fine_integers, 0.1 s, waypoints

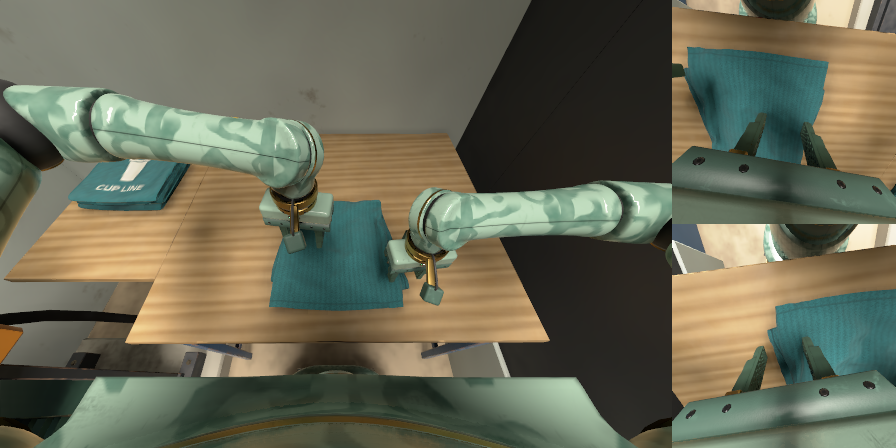R 335 -150 104, 1 0 -100, -12 99 0, 50. L 378 63 179, 0 1 -100, 13 99 1, 49. Base. Head 0 55. Camera 145 0 565, 57 0 -82, 0 -100 0
33479,-14998,10423,-1849,31263,-44,4993,37768,6283,17916,2026,31309,92,4910,0,0,0,8,9584

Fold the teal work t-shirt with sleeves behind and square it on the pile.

30479,-15000,7023,242,31321,62,4993,36369,5282,17316,55,31398,113,4910,2,2,0,114,9462
